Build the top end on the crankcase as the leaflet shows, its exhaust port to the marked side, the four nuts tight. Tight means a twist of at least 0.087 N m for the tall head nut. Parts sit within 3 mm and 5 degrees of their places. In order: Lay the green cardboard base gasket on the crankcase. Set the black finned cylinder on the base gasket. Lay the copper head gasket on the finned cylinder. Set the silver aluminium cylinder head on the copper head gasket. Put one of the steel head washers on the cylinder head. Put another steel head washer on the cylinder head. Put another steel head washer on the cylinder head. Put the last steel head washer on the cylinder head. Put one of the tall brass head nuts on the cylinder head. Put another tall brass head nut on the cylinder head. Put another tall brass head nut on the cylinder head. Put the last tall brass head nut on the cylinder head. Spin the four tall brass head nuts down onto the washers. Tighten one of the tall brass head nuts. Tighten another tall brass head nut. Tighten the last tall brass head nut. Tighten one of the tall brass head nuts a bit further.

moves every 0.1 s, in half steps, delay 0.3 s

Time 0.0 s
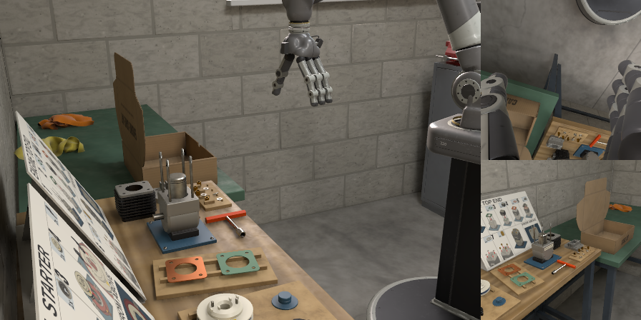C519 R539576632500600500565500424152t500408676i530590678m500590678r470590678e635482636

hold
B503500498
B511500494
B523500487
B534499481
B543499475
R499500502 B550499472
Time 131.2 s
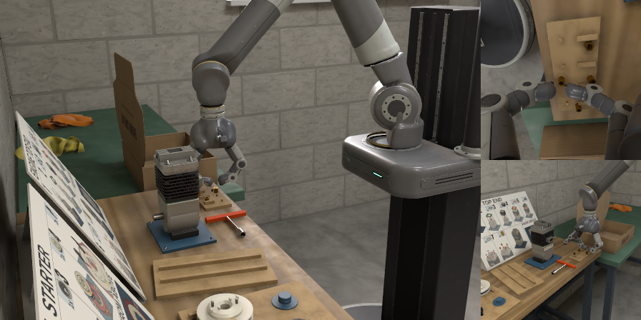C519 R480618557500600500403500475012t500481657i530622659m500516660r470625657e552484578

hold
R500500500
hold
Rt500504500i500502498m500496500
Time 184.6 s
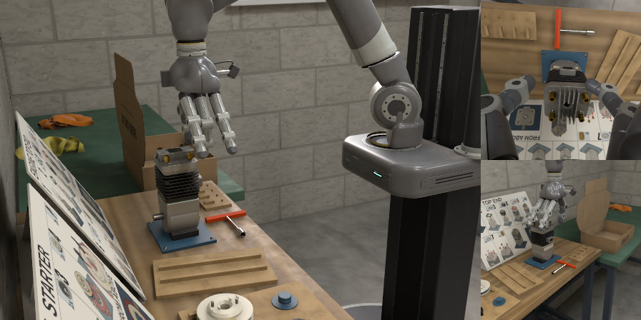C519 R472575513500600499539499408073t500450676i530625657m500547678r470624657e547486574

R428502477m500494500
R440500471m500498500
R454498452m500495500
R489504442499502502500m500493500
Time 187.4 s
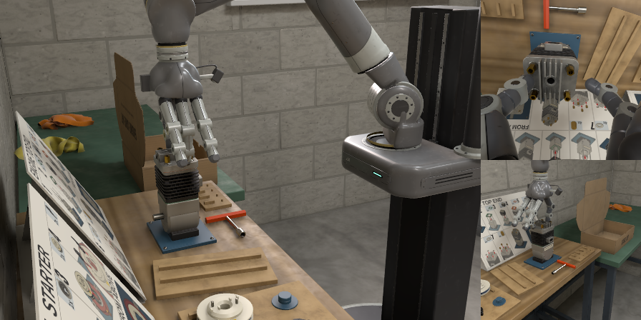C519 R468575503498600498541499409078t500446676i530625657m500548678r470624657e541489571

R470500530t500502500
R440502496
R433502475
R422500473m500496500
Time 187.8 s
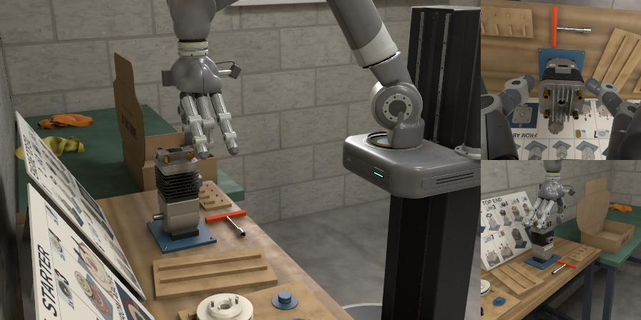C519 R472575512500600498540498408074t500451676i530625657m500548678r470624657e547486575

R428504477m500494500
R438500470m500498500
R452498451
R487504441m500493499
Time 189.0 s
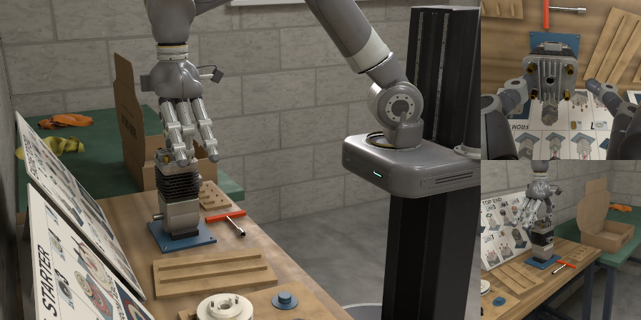C519 R468575503498600498541499409078t500447676i530625657m500548678r470624657e541489570

R470500530t500502500
R440504496
R433504475
R422500473m500496500
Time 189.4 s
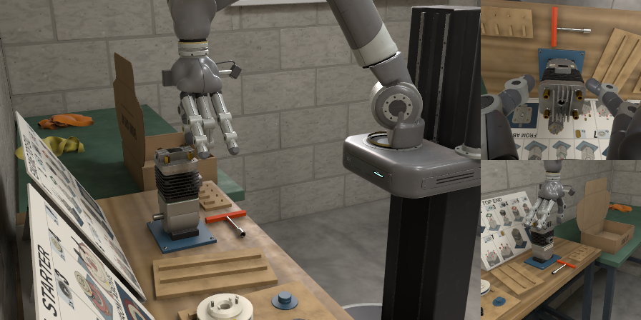C519 R472575512500600498540498408074t500451676i530625657m500548678r470624657e547486575

R426502477m500494500
R438500470m500498500
R454498452
R489504442m500493500
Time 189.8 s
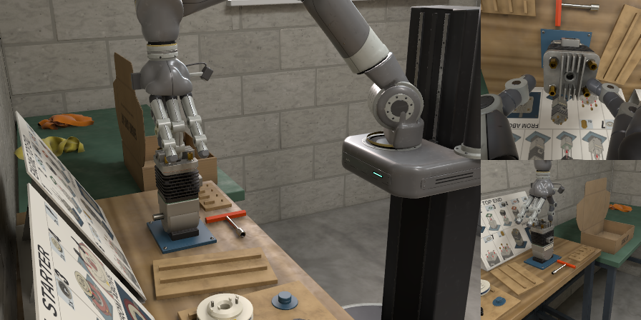C519 R458575507503600498540497409078t500450676i530625657m500551678r470624657e533495569

R530498470m500498500e509494497
R556496507e537464530
R564498529m500501500e551452539
R580500525
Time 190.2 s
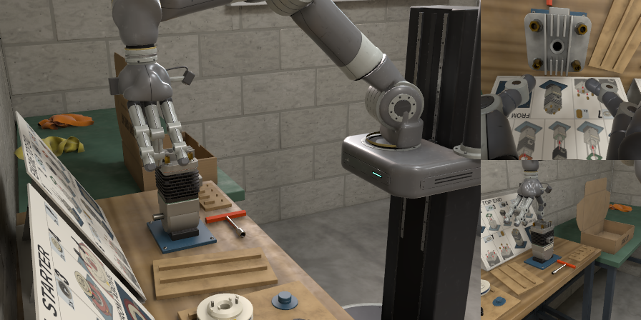C519 R454575497502600499540498408073t500450676i530625657m500547678r470624657e528501563

R578496520t500504499
R562500530
R549502551
R519496560t500507500
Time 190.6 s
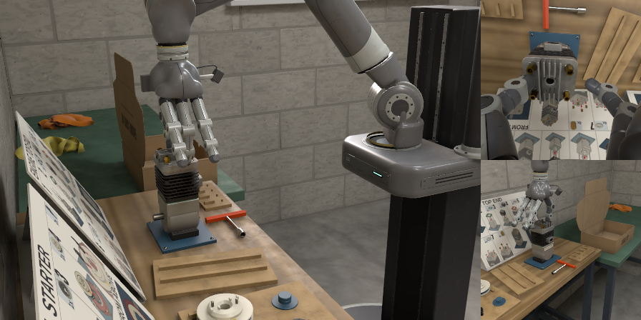C519 R468575503498600498541499409077t500447676i530625657m500547678r470624657e541489571

R497500543t500502500
R495502517
hold
hold
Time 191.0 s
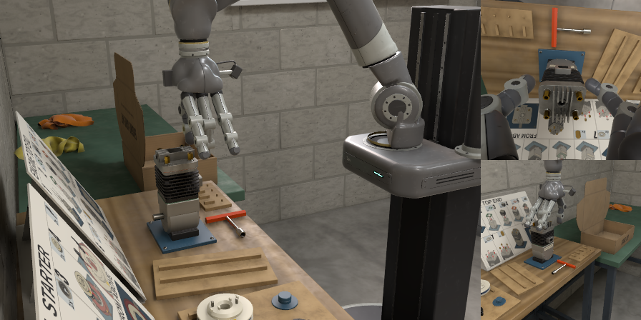C519 R474575514500600498540498408074t500451676i530625657m500547678r470624657e549484575

R469500490
R440500477
R431504472
R424502476
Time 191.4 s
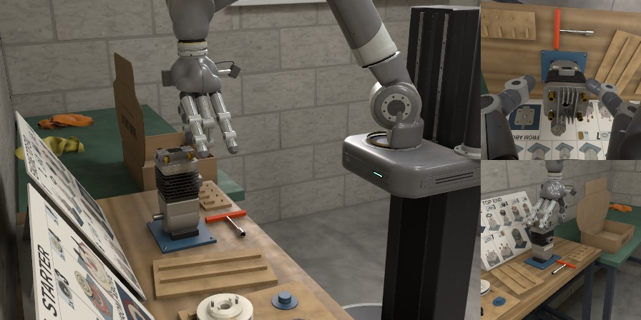C519 R472575513500600498540498408074t500451676i530625657m500547678r470624657e547486575

R429504478m500495500
R438500470m500498500
R454498452501504504500
R489504442m500494499
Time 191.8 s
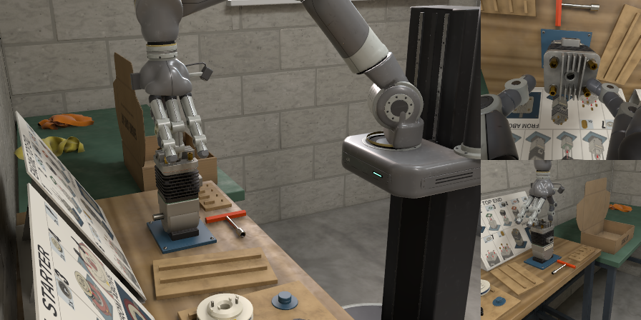C519 R458575507503600498540497408078t500451676i530625657m500552678r470624657e533495569

R530498470m500498500e509494497
R558496508
R566496529m500501500
R580500527
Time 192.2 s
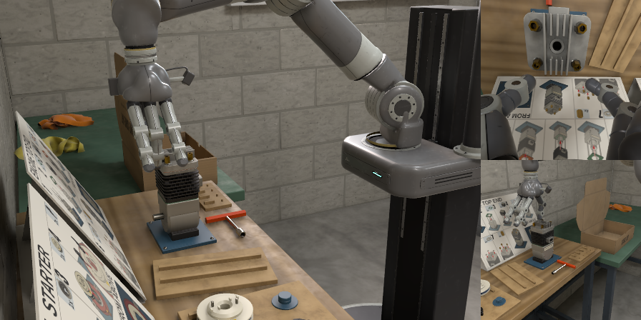C519 R455576497501600499539499408073t500451676i530625657m500547678r470624657e528500563

R578498520
R562500530
R549502551
R513498559t500507500
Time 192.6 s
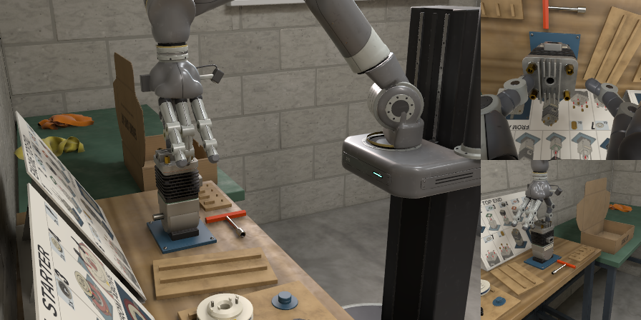C519 R468575503498600499540499408078t500447676i530625657m500548678r470624657e541490571

R469500532t500503500
R441502494t500501500
R433502473
R424502476m500496500
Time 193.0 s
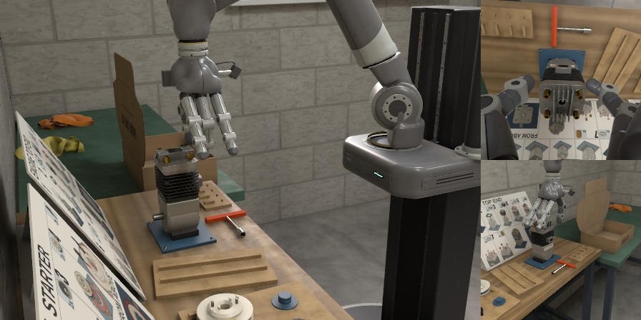C519 R474575512500600498539499408075t500450676i530625657m500548678r470624657e548485575

R428504477
R438500470
R452498451
R487504441m500493500e475526467
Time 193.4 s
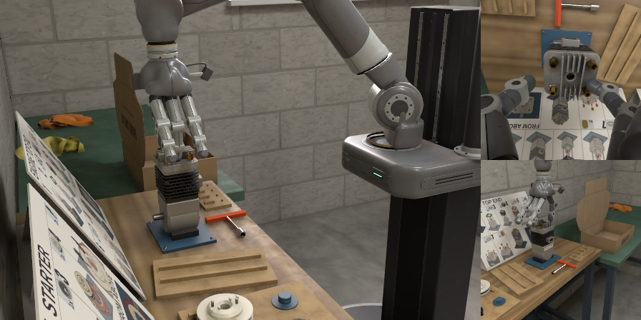C519 R459575508502600498539498408075t500451676i530625657m500549678r470624657e536493571

R530498470m500498500
R558496508
R567496527m500501500
R578500525t500502500
